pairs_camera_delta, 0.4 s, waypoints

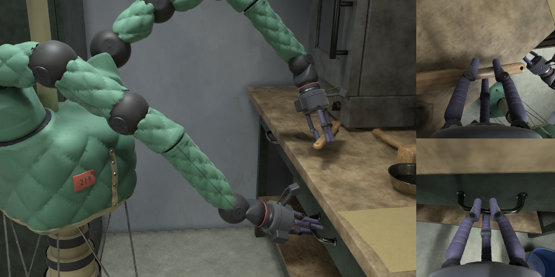R 282 235 1228, 90 26 35, 38 -9 -92, 19. L 351 2 1383, 27 95 -17, -6 -16 -99, 30. Camera 1344, 0 -94 -34

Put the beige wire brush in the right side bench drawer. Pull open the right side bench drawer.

R: position x=-170 y=+7 z=-15 rotation rx=-0.3 ry=-0.5 rz=+0.4 grip=-19 | L: position x=-68 y=+17 z=-103 rotation rx=+0.1 ry=-0.4 rz=-0.7 grip=-30
